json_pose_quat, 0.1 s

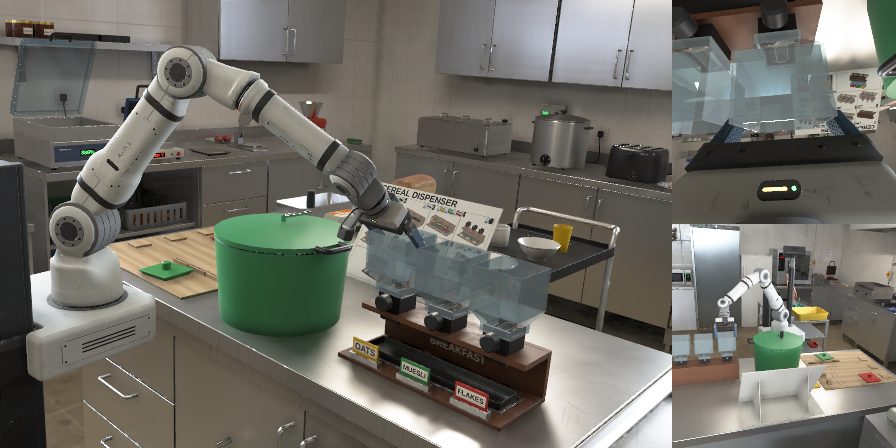R 451 -534 261, 71 -9 -70, 13 99 1, 104. Base. Camera -747 -1238 641, 78 57 -25, 60 -80 5
{"arm": {"position": [0.451, -0.534, 0.261], "rotation": [0.386, 0.062, 0.920, -0.023], "gripper": 0.104}, "base": [0.000, 0.000, 0.000]}

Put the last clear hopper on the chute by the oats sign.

{"arm": {"position": [0.450, -0.534, 0.255], "rotation": [0.387, 0.062, 0.920, -0.022], "gripper": 0.094}}
